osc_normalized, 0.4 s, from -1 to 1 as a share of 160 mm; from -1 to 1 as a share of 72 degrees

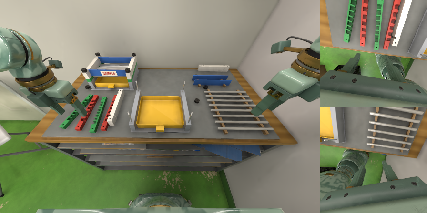R 374 -300 218, 0 0 -100, 35 -94 0, 50. L 411 312 155, -1 1 -100, -10 -100 -1, 75. Base. Head 0 50. Camera 183 0 456, 64 0 -77, 0 -100 0

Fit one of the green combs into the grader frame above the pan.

[0.000, 0.000, 0.000, 0.000, 0.000, 0.000, 0.10, 0.369, 0.352, -0.266, -0.005, -0.001, -0.057, 0.02, 0.000, 0.000, 0.000, 0.000, 0.000]
